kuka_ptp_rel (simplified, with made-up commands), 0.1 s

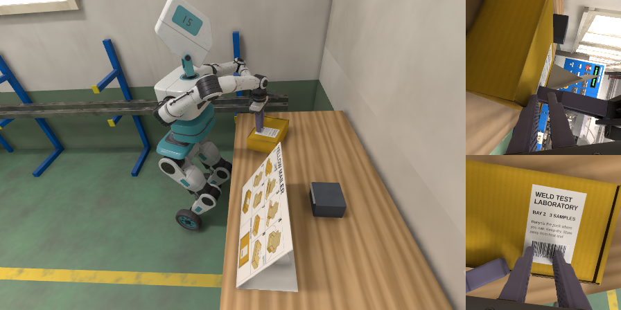R joints 125 7 -117 88 -54 72 73, 440 1 83, 1 0 -100, -10 -100 0, 30. L joints 60 73 -81 128 -23 10 21, 424 65 91, 39 -90 -19, 37 -3 93, 14. Torso joints 249. Base. Camera 714 -1034 820, -30 70 -65, 94 34 -7

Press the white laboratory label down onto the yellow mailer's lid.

R: PTP_REL {A1 0.87, A2 0.27, A3 0.70, A4 -0.61, A5 0.76, A6 1.42, A7 -0.48}
R: GRIP(70.0)
L: PTP_REL {A1 0.88, A2 0.45, A3 1.09, A4 0.56, A5 -6.29, A6 0.56, A7 7.68}
L: GRIP(54.4)
SET_torso({t1 0.8})
